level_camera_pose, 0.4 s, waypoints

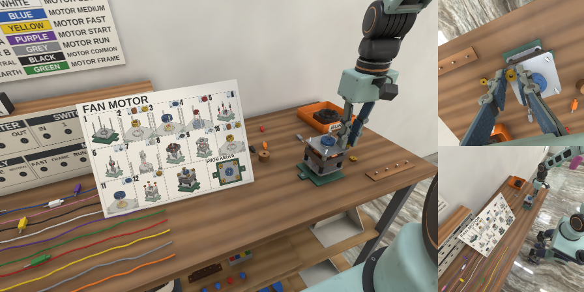R 321 357 496, 0 100 0, -98 0 -22, 18. Base. Camera 489, -3 59 81, 100 6 0
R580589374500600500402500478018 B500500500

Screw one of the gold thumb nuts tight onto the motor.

R580589374500600500427500568009
